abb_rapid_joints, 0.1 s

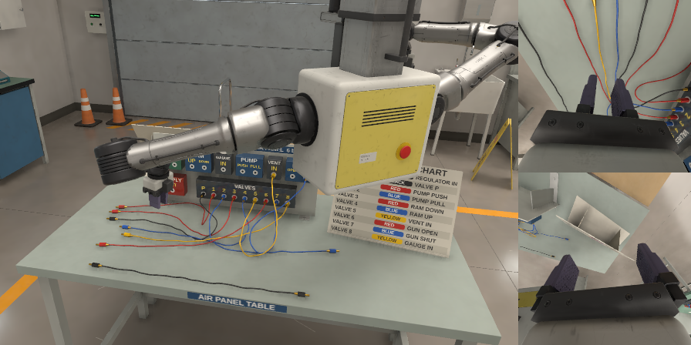R joints 8 114 8 127 119 -88 37, 326 -402 525, 0 0 -100, 0 -100 0, 94. L joints 47 72 -71 104 66 -70 73, 437 455 156, 7 6 -100, 63 -78 0, 26. Torso joints 523. Base. Camera -764 652 828, 82 -39 -43, -42 -91 3
T_ROB_R: MoveAbsJ [8.2,114.2,8.3,126.9,119.2,-88.4,36.6], vmax, fine, tool0;
T_ROB_R: g_MoveTo 94.0;
T_ROB_L: MoveAbsJ [46.8,72.3,-71.1,103.7,66.5,-69.7,72.8], vmax, fine, tool0;
T_ROB_L: g_MoveTo 26.1;
Set_torso [523.4];
Set_base [0.0,0.0,0.0];

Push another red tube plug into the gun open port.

T_ROB_L: MoveAbsJ [45.1,71.9,-70.3,94.6,68.2,-66.4,72.0], vmax, fine, tool0;
Set_base [0.1,-0.1,0.0];
